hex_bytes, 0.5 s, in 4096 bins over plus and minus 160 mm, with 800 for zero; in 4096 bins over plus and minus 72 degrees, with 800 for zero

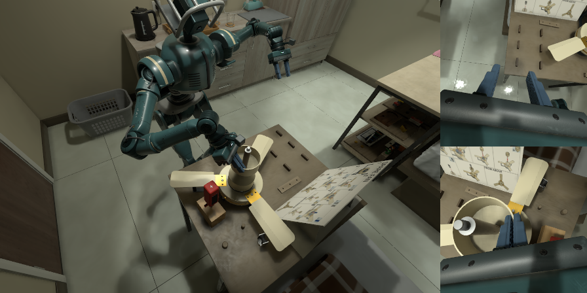R 96 590 395, 56 79 -26, -40 -2 -92, 3. L 349 552 947, 30 74 -60, -89 0 -45, 48. Base. Camera 1607, 3 77 64, 100 -4 0

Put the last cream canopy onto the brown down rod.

8068018027FC7FC7FCD6880080080080080080090A800800800
